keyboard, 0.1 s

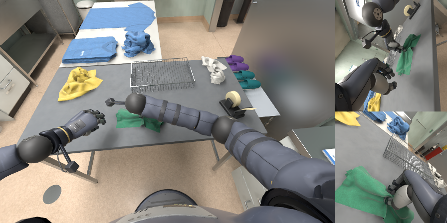R -122 564 402, -4 100 -1, 5 1 100, 9, tips 16 21 125, 21 45 124, 4 46 125, -12 54 122, -28 90 109. L -285 511 298, -4 86 52, -70 34 -62, 14, tips 15 -32 124, 21 -62 126, 4 -61 125, -12 -62 122, -27 -64 109. Base. Head -6 54. Camera 1438, 0 81 58, 100 0 0

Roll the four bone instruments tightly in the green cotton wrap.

R> f2 x5 thumb -1 -3 2 index 0 6 1 middle -1 7 1 ring 0 4 0 little 0 -5 1
